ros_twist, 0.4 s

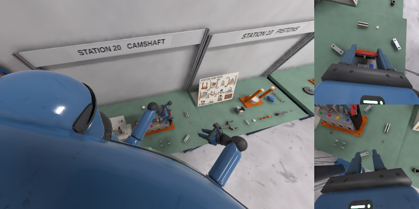R 424 -149 207, 22 60 -77, 94 -34 0, 35. L 479 107 165, 43 -48 -77, -75 -66 -1, 59. Base. Camera 92 32 936, 46 24 -85, 46 -89 0

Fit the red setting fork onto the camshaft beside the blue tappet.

right_twist: {linear: {x: 0.000, y: 0.000, z: 0.000}, angular: {x: 0.00, y: 0.00, z: 0.00}}
right_gripper: {position: 0.035}
left_twist: {linear: {x: 0.001, y: -0.001, z: -0.020}, angular: {x: 0.00, y: 0.00, z: 0.00}}
left_gripper: {position: 0.049}
cmd_vel: {linear: {x: 0.000, y: 0.000}, angular: {z: 0.000}}
